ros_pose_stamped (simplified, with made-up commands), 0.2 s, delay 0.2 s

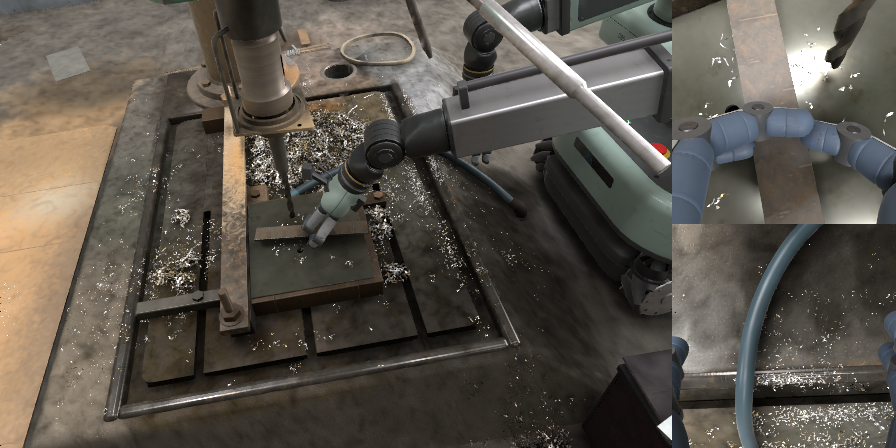R 464 -176 63, 0 0 -100, 0 100 0, 126, tips 0 -75 146, 12 74 147, -12 74 147. L 844 21 63, 57 -15 -81, -38 -92 -10, 9, tips 0 18 130, 12 8 124, -12 -24 131. Camera 834 674 730, -4 -70 -71, -99 15 -9
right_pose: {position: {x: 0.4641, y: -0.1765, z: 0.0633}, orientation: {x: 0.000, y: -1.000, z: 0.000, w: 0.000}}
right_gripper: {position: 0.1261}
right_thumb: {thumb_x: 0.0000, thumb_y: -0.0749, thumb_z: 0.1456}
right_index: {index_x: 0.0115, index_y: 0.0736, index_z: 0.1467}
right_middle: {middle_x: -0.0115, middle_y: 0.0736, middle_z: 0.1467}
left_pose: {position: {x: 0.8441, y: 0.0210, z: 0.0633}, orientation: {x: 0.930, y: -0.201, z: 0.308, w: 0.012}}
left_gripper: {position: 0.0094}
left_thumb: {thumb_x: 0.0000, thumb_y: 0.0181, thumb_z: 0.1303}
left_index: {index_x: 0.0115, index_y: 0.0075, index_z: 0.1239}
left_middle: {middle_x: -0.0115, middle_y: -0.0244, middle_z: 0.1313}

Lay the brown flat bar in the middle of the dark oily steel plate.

right_pose: {position: {x: 0.4640, y: -0.1766, z: 0.0635}, orientation: {x: 0.000, y: -1.000, z: 0.000, w: 0.000}}
left_pose: {position: {x: 0.8518, y: 0.0211, z: 0.0494}, orientation: {x: 0.927, y: -0.212, z: 0.309, w: -0.001}}
left_gripper: {position: 0.0000}
left_thumb: {thumb_x: 0.0000, thumb_y: 0.0001, thumb_z: 0.1168}
left_index: {index_x: 0.0115, index_y: 0.0089, index_z: 0.1227}
left_middle: {middle_x: -0.0115, middle_y: -0.0014, middle_z: 0.1223}
